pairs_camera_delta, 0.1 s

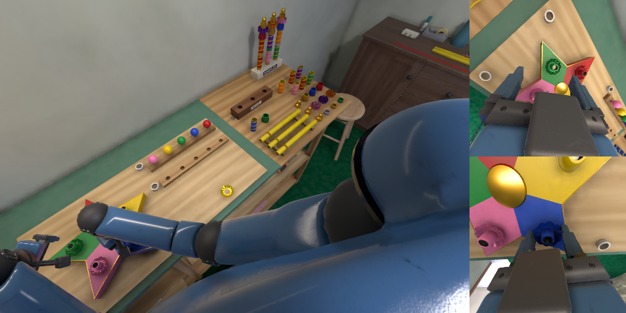R -358 283 736, 1 56 83, 63 -64 43, 55. L -536 286 602, -33 31 89, 14 -91 38, 94. Base. Camera 1617, 0 -56 -83

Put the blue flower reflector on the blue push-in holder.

R: position x=+0 y=+2 z=+4 rotation rx=+0.0 ry=-0.1 rz=+0.0 grip=-3 | L: position x=+0 y=+0 z=+0
